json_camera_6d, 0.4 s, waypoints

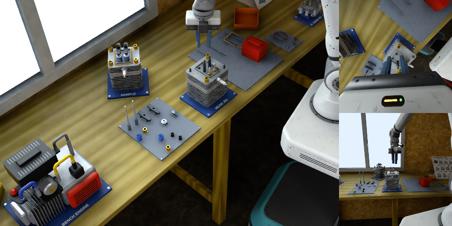R 115 -236 1608, 6 67 74, 100 1 -9, 23. Base. Camera 1247, -6 -67 -74
{"arm": {"position": [0.115, -0.236, 1.608], "rotation": [0.071, -0.744, 0.665, 0.996, 0.015, -0.090], "gripper": 0.023}, "base": [0.000, 0.000, 0.000]}

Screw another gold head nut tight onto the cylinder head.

{"arm": {"position": [0.078, -0.217, 1.577], "rotation": [-0.711, -0.494, 0.500, 0.701, -0.554, 0.449], "gripper": 0.023}, "base": [0.000, 0.000, 0.000]}
